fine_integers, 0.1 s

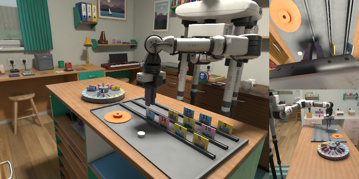R 751 -7 91, 0 0 -100, -97 25 0, 14. Base. Camera 1288 346 336, -74 -60 -29, -63 77 2
75058,-742,9126,-19294,24783,-55,1381,0,0,0

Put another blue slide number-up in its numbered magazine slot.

75107,-363,8069,-19374,24723,-75,1381,-5,5,1
